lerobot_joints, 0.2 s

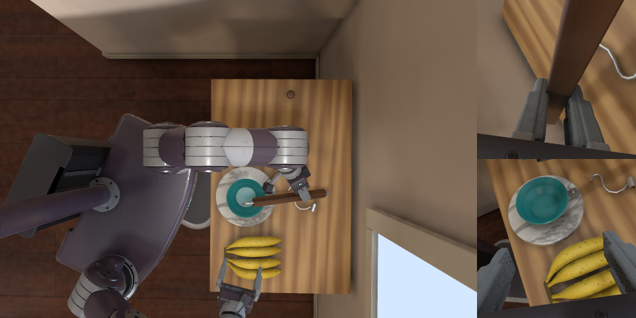R joints 2 46 6 119 68 46 13, 367 -52 1032, -14 67 -73, 98 19 -2, 94. L joints 25 44 48 93 -54 -50 81, 453 222 929, 62 -39 -68, -54 41 -73, 21. Torso joints 856. Base. Camera 245 255 2172, -2 -2 -100, 90 43 -3
{"right_j1.pos": 2.0, "right_j2.pos": 46.3, "right_j3.pos": 5.9, "right_j4.pos": 119.2, "right_j5.pos": 67.7, "right_j6.pos": 45.6, "right_j7.pos": 12.9, "right_grip.pos": 100, "left_j1.pos": 25.4, "left_j2.pos": 44.0, "left_j3.pos": 47.6, "left_j4.pos": 93.4, "left_j5.pos": -53.8, "left_j6.pos": -50.2, "left_j7.pos": 81.3, "left_grip.pos": 23, "t1.pos": 856.0, "forward.pos": 0.0, "left.pos": 0.0, "turn_left.pos": 0.0}

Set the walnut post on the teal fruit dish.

{"right_j1.pos": 2.0, "right_j2.pos": 46.3, "right_j3.pos": 5.9, "right_j4.pos": 119.3, "right_j5.pos": 67.8, "right_j6.pos": 45.6, "right_j7.pos": 12.8, "right_grip.pos": 100, "left_j1.pos": 25.1, "left_j2.pos": 43.7, "left_j3.pos": 48.1, "left_j4.pos": 99.1, "left_j5.pos": -49.5, "left_j6.pos": -57.1, "left_j7.pos": 97.7, "left_grip.pos": 0, "t1.pos": 856.0, "forward.pos": 0.1, "left.pos": 0.1, "turn_left.pos": 0.0}
